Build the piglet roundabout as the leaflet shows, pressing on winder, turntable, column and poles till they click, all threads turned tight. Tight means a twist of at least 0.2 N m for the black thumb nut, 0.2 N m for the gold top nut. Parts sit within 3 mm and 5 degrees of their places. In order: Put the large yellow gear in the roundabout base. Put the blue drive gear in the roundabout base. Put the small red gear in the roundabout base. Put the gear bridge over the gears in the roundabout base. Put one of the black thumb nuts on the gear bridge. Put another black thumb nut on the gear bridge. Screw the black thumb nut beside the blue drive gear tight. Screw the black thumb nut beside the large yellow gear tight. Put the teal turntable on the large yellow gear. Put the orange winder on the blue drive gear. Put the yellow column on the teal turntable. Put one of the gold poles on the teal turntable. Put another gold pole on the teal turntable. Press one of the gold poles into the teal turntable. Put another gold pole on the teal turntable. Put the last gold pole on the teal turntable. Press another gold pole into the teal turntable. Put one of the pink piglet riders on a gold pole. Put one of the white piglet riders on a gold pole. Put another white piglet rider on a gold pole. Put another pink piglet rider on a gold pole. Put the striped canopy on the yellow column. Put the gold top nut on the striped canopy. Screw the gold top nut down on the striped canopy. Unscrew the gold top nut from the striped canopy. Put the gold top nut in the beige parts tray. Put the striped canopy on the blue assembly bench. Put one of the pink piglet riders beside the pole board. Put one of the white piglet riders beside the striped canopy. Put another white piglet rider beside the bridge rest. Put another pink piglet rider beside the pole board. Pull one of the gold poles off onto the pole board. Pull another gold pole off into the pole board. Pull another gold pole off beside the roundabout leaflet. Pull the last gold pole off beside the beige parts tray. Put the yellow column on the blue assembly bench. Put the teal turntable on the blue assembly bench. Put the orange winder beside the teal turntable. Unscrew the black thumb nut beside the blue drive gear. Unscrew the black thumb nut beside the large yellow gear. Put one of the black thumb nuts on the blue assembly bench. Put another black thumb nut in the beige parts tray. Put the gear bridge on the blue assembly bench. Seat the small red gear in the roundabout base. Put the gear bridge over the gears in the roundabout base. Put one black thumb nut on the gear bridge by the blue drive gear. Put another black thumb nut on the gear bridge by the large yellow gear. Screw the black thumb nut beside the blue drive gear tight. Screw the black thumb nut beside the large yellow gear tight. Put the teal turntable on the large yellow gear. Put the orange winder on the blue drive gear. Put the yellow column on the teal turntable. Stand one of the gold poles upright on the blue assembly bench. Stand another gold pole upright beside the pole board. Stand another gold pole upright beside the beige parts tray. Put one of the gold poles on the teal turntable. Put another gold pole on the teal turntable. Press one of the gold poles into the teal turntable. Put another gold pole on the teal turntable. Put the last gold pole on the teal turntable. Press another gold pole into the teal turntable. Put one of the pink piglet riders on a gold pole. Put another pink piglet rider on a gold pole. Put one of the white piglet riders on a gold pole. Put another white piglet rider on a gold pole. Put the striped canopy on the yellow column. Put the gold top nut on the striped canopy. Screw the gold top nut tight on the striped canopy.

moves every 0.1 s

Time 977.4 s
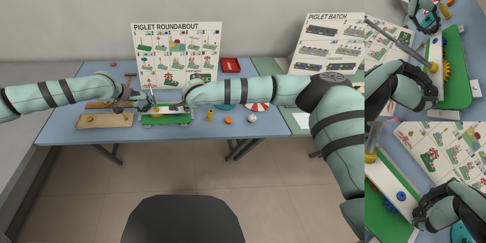C557 R504615343500600500480501598024t513522605i520558605m505559606e579553300 L457615341499600499425499434024t512478604i520442605m506441606e386550281 E501546

R502500498500450500500t500497500i500503500m500502500 L501498499500450500500t500503500i500498500m500498500
R501500499500449501500t500497500m500502499 L501499500501449500500
R501499500500451501500i500501500m500502499 L501498500502451500500m500499500
R501498501500453501500i500499500 L500498500501453500500m500500499
